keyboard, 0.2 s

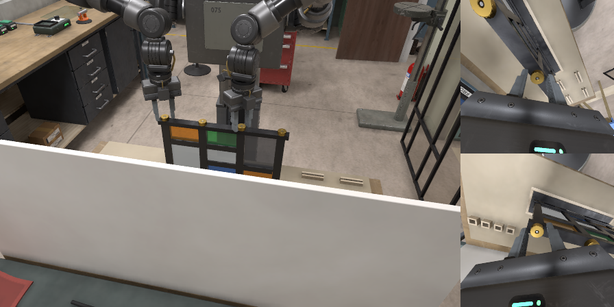R -202 576 930, 0 100 0, 95 0 32, 38. L 42 576 879, 0 100 0, 84 0 54, 38. Base. Camera 1722, 1 62 79, 100 -1 0

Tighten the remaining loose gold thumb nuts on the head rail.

R> a1 r15 w1 L> d2 r15 w1
